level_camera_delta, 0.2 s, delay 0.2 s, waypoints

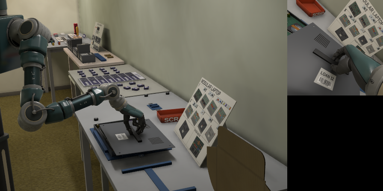R -67 630 1619, -1 100 0, 95 1 32, 13, tips 15 33 124, 23 61 125, 6 61 125, -10 42 56, -22 41 51. Base. Camera 704, -1 28 96, 100 4 0

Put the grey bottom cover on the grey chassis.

R480500570501503499487t502516494i499492497m500491496r500500500l501499501 B500500500
